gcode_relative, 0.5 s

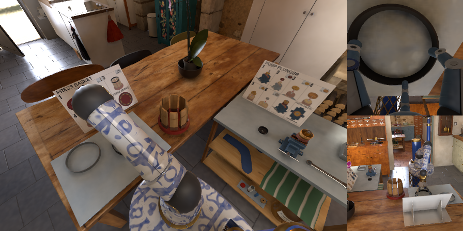R 520 -59 824, -4 -8 -100, -38 -92 9, 134, tips 0 -98 138, 55 31 147, -55 32 147. Base. Camera -5 96 1586, 46 -46 -76, -70 -71 0

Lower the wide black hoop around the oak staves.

G91 G1 X0.5 Y0.3 Z-16.5 A0.0 B0.0 C0.0 S134.2
